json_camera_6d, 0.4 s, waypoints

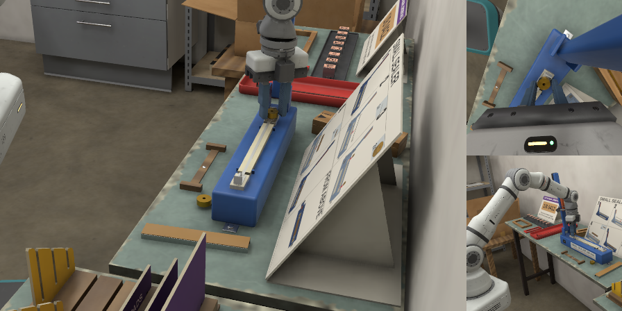R 78 -88 1240, -4 88 48, 93 -14 35, 30. Base. Camera 592, 4 -88 -47
{"arm": {"position": [0.078, -0.088, 1.240], "rotation": [-0.373, -0.457, 0.808, 0.927, -0.141, 0.348], "gripper": 0.030}, "base": [0.000, 0.000, 0.000]}

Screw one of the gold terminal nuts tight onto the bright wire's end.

{"arm": {"position": [0.076, -0.088, 1.240], "rotation": [0.131, -0.471, 0.872, 0.990, 0.101, -0.094], "gripper": 0.020}, "base": [0.000, 0.000, 0.000]}
